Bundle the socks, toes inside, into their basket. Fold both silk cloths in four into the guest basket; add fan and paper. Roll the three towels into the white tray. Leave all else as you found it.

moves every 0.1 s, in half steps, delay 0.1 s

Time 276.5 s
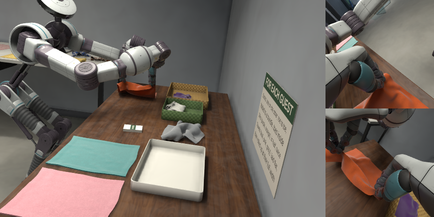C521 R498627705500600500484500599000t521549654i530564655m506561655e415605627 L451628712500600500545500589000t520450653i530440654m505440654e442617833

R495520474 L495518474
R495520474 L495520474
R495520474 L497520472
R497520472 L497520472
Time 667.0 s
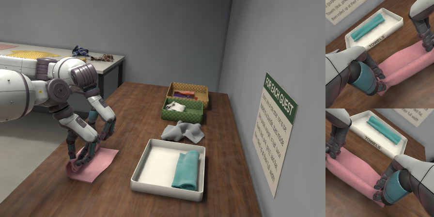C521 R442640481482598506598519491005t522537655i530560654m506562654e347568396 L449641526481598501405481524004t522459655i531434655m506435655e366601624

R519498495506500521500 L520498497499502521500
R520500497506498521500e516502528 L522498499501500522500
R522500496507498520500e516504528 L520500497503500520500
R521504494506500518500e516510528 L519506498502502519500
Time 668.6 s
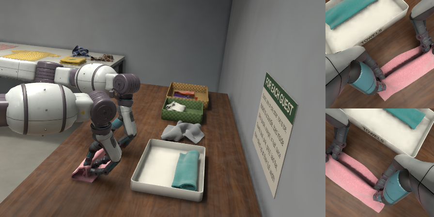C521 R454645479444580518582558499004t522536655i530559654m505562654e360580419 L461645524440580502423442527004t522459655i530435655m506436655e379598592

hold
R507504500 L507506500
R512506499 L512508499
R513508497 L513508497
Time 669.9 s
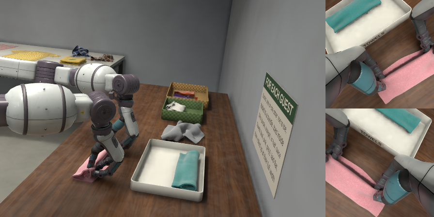C521 R457646479451586516587550497010t522539654i530568656m505570654e359579417 L465647523448586501417450526010t522459653i530428655m506428654e378597595

R503494500494502479500t500488499i500522497m501517499 L502494499499498478500t499515500i500482499m500482500
R504498499495500481500t500492500i500512498m500511500 L504496499500498480500t500508500i500490500m500490500
R504498499495500481500t500498500i500504500m500505500 L506498498500498480500i500494500m500494500
R504496499494502482500 L504498499500498480500
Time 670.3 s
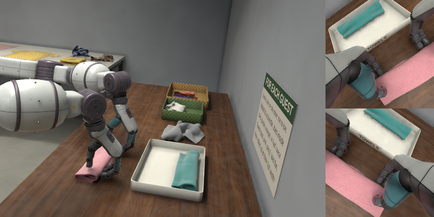C521 R459646478464592513593537494040t521528653i530589654m506587654e356576411 L466646523462592500411463525040t521472653i530412655m506412655e376598602

R504496502494502482500t500501500i500499500 L503498498498500481500t500499500
R504496502495502481500e492482483 L504496499498500481500m500501500
R504498499494500479500 L504498499500498480500
R506496498494500479500 L504496499500498477500
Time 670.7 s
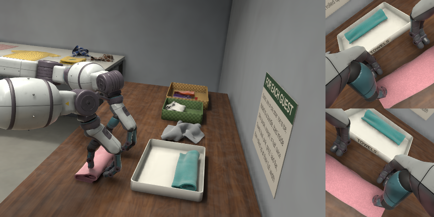C521 R460645478475596510596526492038t522529653i530587654m506587654e355574408 L467645523473596500407474525039t521471653i530412654m506413655e375600607

R504496499493500480500 L503498498499500478500
R504498502494502479500 L503498498499500478500
R506498501494502479500 L504500499500500480500
R504500499493500480500 L504498499500500480500
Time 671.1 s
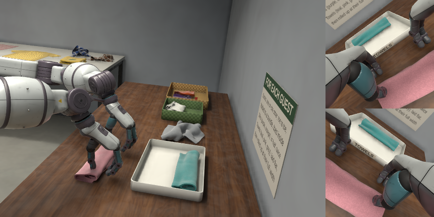C521 R461644478490599505599511490038t522529653i530587654m506587654e353571405 L469645522488599499404489524038t521471653i530412654m506413655e372601612

R506498498493500485500 L506498498499500483500e492502516
R506500501496500488500 L507500500500498487500
R507500500497500490500 L508502497501500489500
R506504498496500491500 L506504498500500490500
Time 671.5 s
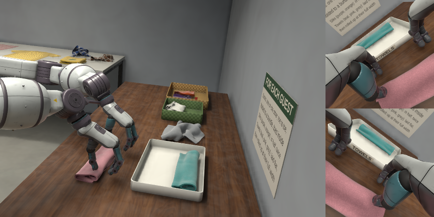C521 R463644478501600501600499490039t522529653i530587654m506587654e351571403 L471645522500600500403500524038t521471653i530412654m506413655e370602616

R504502499
hold
hold
L500500500
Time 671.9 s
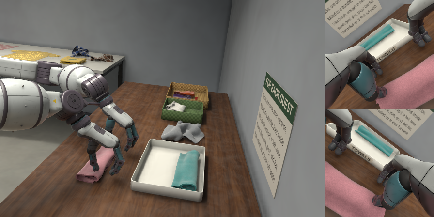C521 R464644477503600499599497490039t522529653i530587654m506587654e351571403 L471645522503600499403503524038t521471653i530412654m506413655e370603616

hold
hold
hold
L501502502
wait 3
R500492500500500497500 L499492498500500497500
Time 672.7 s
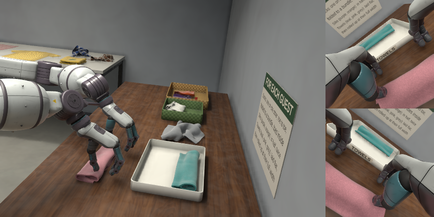C521 R464644477503600499599497490039t522529653i530587654m506587654e351571403 L472645522503600499403503524038t521471653i530412654m506413655e370603616

R497482500501500494500e496484495 L497482500501500494500
R497476500500500493500e495484494 L497476500500500493500
R497476500498500494500e496488495 L497476502498500494500
R496480501498500494500e495490494 L498478501498500494500
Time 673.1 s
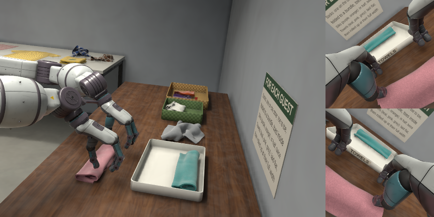C521 R464641477507600499599493490039t522529653i530587654m506587654e351568402 L471642522507600499403507524038t521471653i530412654m506413655e370602617

R496480501500500493500 L497480502500500493500
R488480501500500490500 L488480501500500490500
R477484503497500487500 L477484503497500487500
R472486503496500485500 L472486503496500485500e481500535
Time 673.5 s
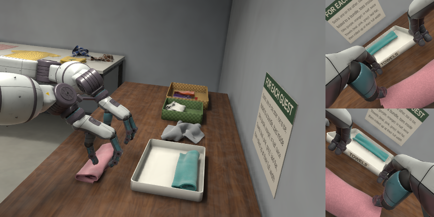C521 R462637478513599498599487490039t522529653i530587654m506587654e349567400 L470638522513599498404513524038t521471653i530412654m506413655e368601620

R471488505497500487500 L472488506497500487500
R469494506499500488500 L469494506499500488500
R468502507498500491500e489496486 L466502506498500491500
R466506506498500491500 L466506506498500491500e479512529
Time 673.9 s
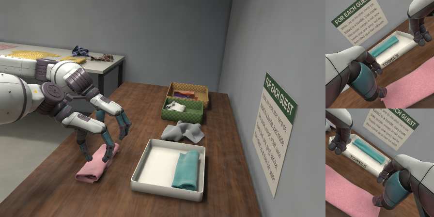C521 R456635479523597496597477490039t522529653i530587654m506587654e346566395 L463636523523597496405523523038t521471653i530412654m506413655e363602628

R466502506498500491500e489500483 L466502506497500490500e482512526
R464510505498500491500e491506484 L464512505498500491500
R472500506498500491500 L471500505498500491500
R480504503498500494500 L480502503
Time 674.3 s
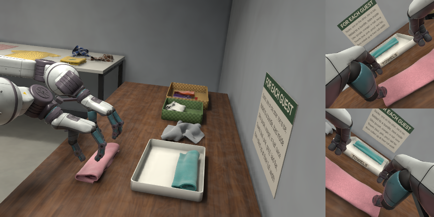C521 R450635480529596495595471491039t522529653i530587654m506587654e344566392 L458636524529596495407529523038t521471653i530412654m506413655e360604633

hold
L500502500500500500500
hold
hold
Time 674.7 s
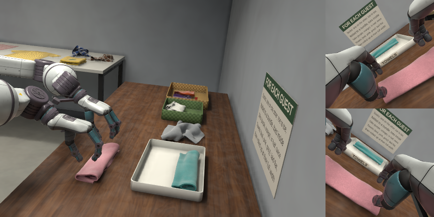C521 R448636480531595495595469491039t522529653i530587654m506587654e343567391 L456637525530595495408531523038t521471653i530412654m506413655e359605634

R502506499501500504500t500498500i500501500m500502500 L503506498501500504500t500502500i500499500m500498500
R504514499500500507500t500497500i500503500m500503500 L508514497502500506500t500503500i500497500m500497500
R508520497502500509500 L509520496502500509500m500497500
R508520497502500509500 L510522497502500509500
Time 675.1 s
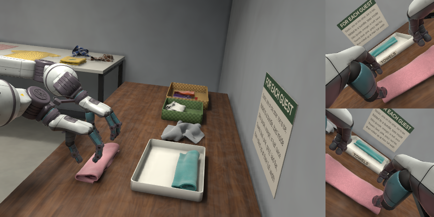C521 R449638480527596495596473491043t521526654i530590654m506590654e344568392 L457639524527596496407527523043t521474653i530410654m506411655e360606633

R506518495502500509500 L510520497500500507500
R505518496502500506500 L509518496500500507500
R506518495501500504500e504502505 L506518498
R506518498501500504500 L503518498501500504500
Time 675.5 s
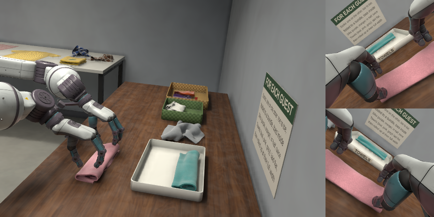C521 R450642479522597496597478490044t521526654i530590654m506590655e345569393 L458643523522598496405522523044t521474653i530409654m506410655e361606630

R503518500501500504500 L503518500
R503518500 L503518500501500504500
R504518499500500503500 L503518500
R503518500 L503518498
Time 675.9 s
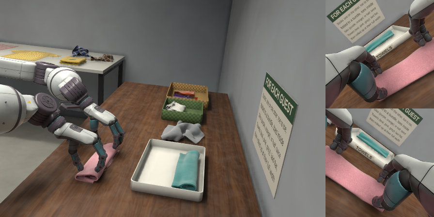C521 R451645479520598497597480490044t521526654i530590654m506590655e345570393 L459646524519598497405520523044t521474653i530409654m506410655e362607630

R500512500501500502500 L502512499501500502500
hold
hold
hold
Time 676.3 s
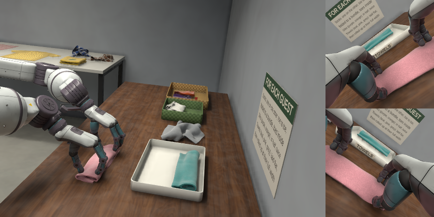C521 R451647479519598497598481490044t522526653i530590654m506590654e346571394 L459648523519598497405519523044t521474653i530409654m506410655e362608629

R503500500t500503500i500499500m500498500 L503500500t500498500i500501500m500502500
Rt500506500i500496500m500495500 L504500499t500494500i500504500m500505500
R504500499 L504500499
R504500499t500505500i500496500m500495500 L504502499t500495500i500504500m500505500e502496499
R504500499t499505500i500496500m500495500 Lt500496500i500504500m500505500e501492502
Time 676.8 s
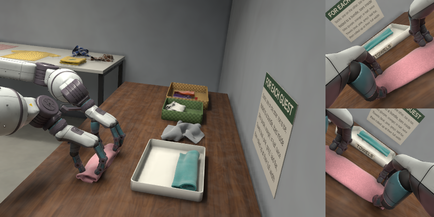C521 R451647479519598497598481490035t522531653i530587654m506586655e346571394 L460648523519598497405519523035t522469653i530413654m506414655e362608628

R504500499i500496500m500495500 L504500499t500496500i500504500m500505500
Rt499504500i500496500m500495500 Lt499496500i500505500m500505500
R504500499t500505500i500496500m500495500 L504500499t499496500i500505500m500506500
R504502499t500505500i500496500m500494500 Lt499496500i500505500m500506500
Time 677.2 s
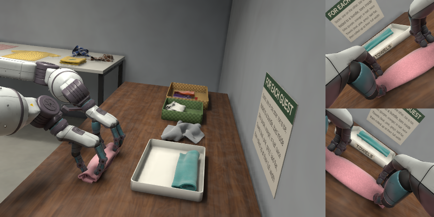C521 R452647479519598497598481490027t521535654i530583654m506581655e346572394 L460648523519598497405519523027t522465653i530417655m506419655e363607628

R504502499t500506500i500495500m500494500 L504500499t500495500i500505500m500506500
Rt500506499i500495500m500494499 Lt500494500i500505500m500506500
Rt500507499i500495500m500494499 L503502500t500494499i500506500m500506499
Rt499507499i500495500m500494499 Lt500493499i500506500m500507499
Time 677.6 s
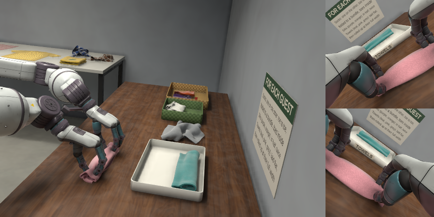C521 R453647479519598497598481490017t522539654i530578655m506575655e346572394 L461648523519598497405519523018t522462654i530422655m506425656e363607628

Ri500494500m500494500 Lt500497499i500507499m500507499
Rt499501500i500494500m500494500 Li500508499m500507499
Ri500493499m500493499 Li500508499m500504499
Ri500492499m500492499 Lm500501499
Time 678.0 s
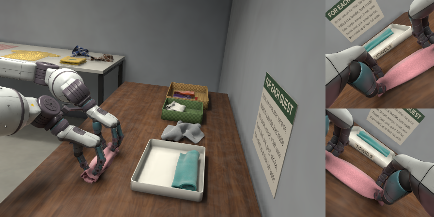C521 R453647479519598497598481490011t522541654i530574656m506571656e346572394 L461648523519598497405519523014t522463654i530427655m506430656e363607628

Ri500492499m500492499 Li500504499m500502499
Ri500493499m500492499 Lt500490498i500505498m500504498
Ri500492499m501498498 Lt500486497i499508497m500506498
Rt500509498i499496499m501496498 Lt501482495i499510496m501507497
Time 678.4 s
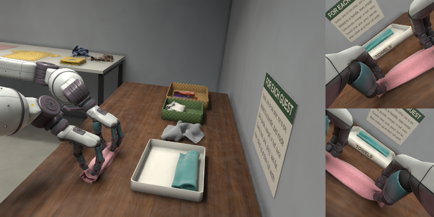C521 R453647479519598497598481490009t522538655i530569656m505566656e346572394 L461648523519598497405519523013t522464654i530429655m506430655e363607628

Rt500514496i499493497m501494497
Rt501519495i499490496m500492497 Li500510497
Rt501519495 Li500509497
Ri500490496
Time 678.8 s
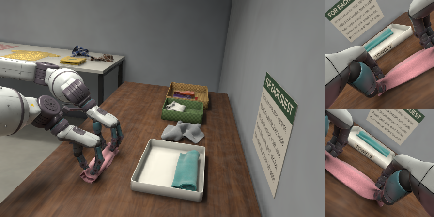C521 R453647479519598497598481490003t522542654i530567655m505564655e346572394 L461648523519598497405519523009t522461654i530431655m506431655e363607628

hold
R502502499i499489496m501493497
R502498499 L500496500
R504490499500500503500e500484503 L502488499
R504484499 L503482500
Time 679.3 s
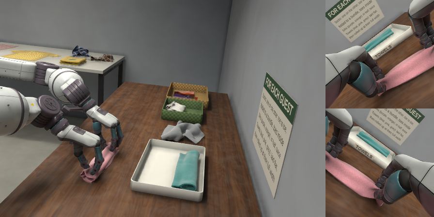C521 R453646479519598497598481490001t523544654i530567655m505564655e346571394 L461647523519598497405519523009t523461654i530431655m506431655e363607628

R504480499 L503480500500500503500
R502486499 L501482502
R504482499 L502480499
R504480499501500502500 L502480499
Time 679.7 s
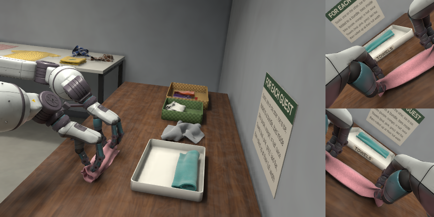C521 R453643478518598497598482490000t523544654i529567655m505563655e346569395 L461644523517598497404517523009t523461654i530431655m506431655e363605627

R504478499 L502480499
R504474499 L503476500501500502500
R504468499e500482503 L504470499
R506464498498500501500e498476504 L507462500e508480494
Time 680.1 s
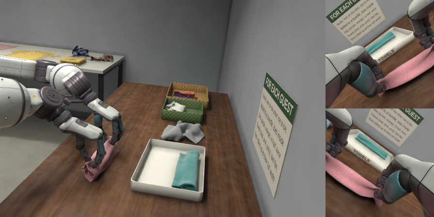C521 R454639478517598497598483490000t523544654i529567655m505563655e346567395 L462640523517599497404517523009t522461654i530431655m506431655e364603627

R506464498500500503500e498478504 L507462500e506478495
R509460498e498478504 L509460498500500503500e508476491
R506466498e498482504 L505466496e508484491
R507466500 L508462497e506480495
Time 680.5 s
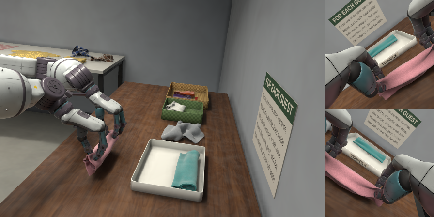C521 R455631478516599497598484490000t523544654i529567655m505563655e345563395 L463633523516599498404516523009t523461654i530431655m506431655e366600626

R507462500501500502500 L507464500
R507462500 L507466500
R509466498500500503500 L506466498501500502500
R509470498 L508468497
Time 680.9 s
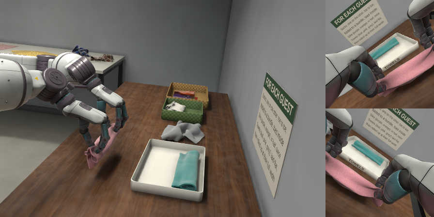C521 R457624478516599498598484490000t523544654i529567655m505563655e345559396 L464625522515599497404515523009t522461654i530431655m506431655e367596624

R509470498 L509468498
R509470498e500482507 L510468500500500503500
R507468500501500502500 L507468500
R504478499 L504478499
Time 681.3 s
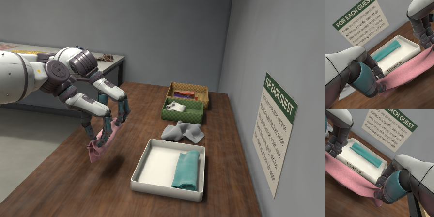C521 R459617478514599498598485490000t523544654i529567655m505563655e345555397 L466618522513599498404514523009t522461654i530431655m506431655e369592622

R502492499
hold
hold
hold
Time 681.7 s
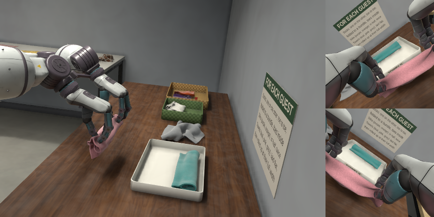C521 R459615477514599498599486490000t523544654i529567655m505563655e345555398 L467616522513599498404514523009t522461654i530431655m506431655e369592621

hold
B505501500
B516502500
B531504500
B544505500
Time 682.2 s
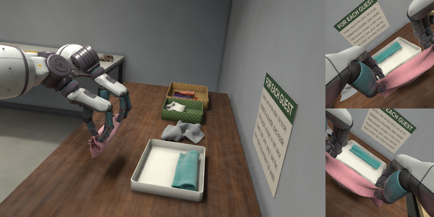C521 R462614478515599498598485490000t523544654i529567655m505563655e351555397 L469615522514599498404514523009t522461654i530431655m506431655e375592621

B554506500
B561507500
B565508501
B565508501
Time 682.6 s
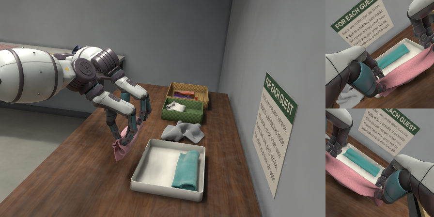C521 R482615477514599498599486490000t523544654i529567655m505563655e368555397 L490616521513599498404514523009t522461654i530431655m506431655e392592621

B562508500
B556507500
B547506500
B535504500
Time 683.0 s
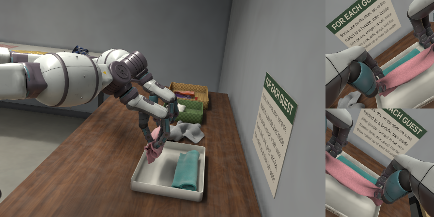C521 R511616477513599498599486490000t523544654i529567655m505563655e399555397 L518617521513599498404513523009t522461654i530431655m506431655e422592620

B521502500
B508501500
hold
hold
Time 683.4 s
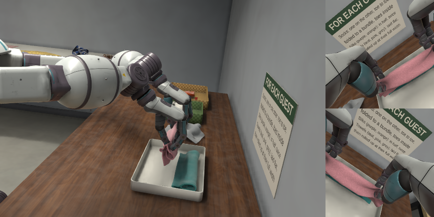C521 R519616476513599498599486490000t523544654i529567655m505563655e404555396 L526617521513599498404513523009t522461654i530431655m506431655e428592620

hold
hold
hold
hold
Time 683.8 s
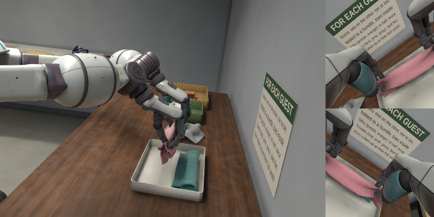C521 R518615477514599498599486490000t523544654i529567655m505563655e404555396 L525616521513599498404514523009t522461654i530431655m506431655e428592620

hold
hold
hold
R503514500 L503514500
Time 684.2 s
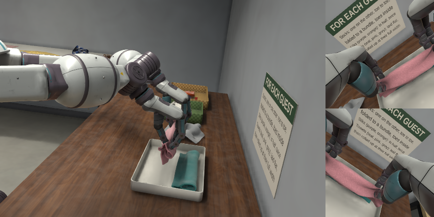C521 R518615477514599498599486490000t523544654i529567655m505563655e404555396 L525616521513599498404514523009t522461654i530431655m506431655e428592620

R503526500499500498500 L506526501499500498500
R503534500 L506534501500500497500
R506534501500500497500 L506534501500500497500
R504532499500500497500 L503532500499502496500
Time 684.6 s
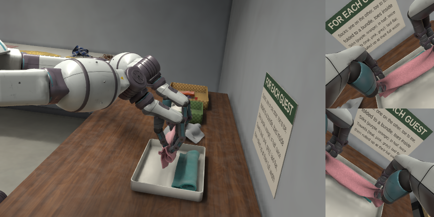C521 R519620477515599498598485490000t523544654i529567655m505563655e405559396 L526621521515599498404515523009t522461654i530431655m506431655e427595620

R503534500e504512502 L504532502
R503532500498502497500 L504532502
R503532500 L504530502499500498500
R500528500500500497500 L500526500
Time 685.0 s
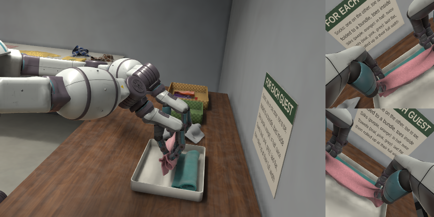C521 R519627477516599497598483490000t523544654i529567655m505563655e406561397 L527628521516599497404516524009t523461654i530431655m506431655e426599621

R494524499500500497500 L496524501500500497500e493504510
R491520502 L491520502500500497500e493504510
R490520503 L491518502
R491520502499500498500i500489496 L491522502499500498500
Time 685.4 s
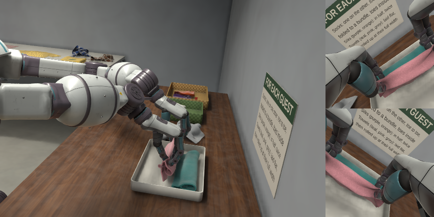C521 R519631477518598497598482490000t523544654i529567655m505563655e406563396 L527632521518598497405518524009t523461654i530431655m506431655e425600623

R493520500 L492522503
R488518501 L490518503
R487514503 L486514501
R484514502500500497500e495498494 L484512502500500497500
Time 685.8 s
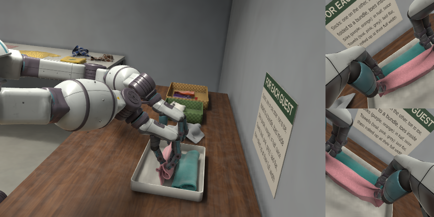C521 R517636477518598496598481490000t523544654i530566655m505563655e406566395 L525636522519598497405519524009t523461654i530431655m506431655e424603625

R484514502e495498494 L484514502
R484514502e497506492 L485514504
R484516502e497510492 L484516502e493510513
R486514501 L485514504
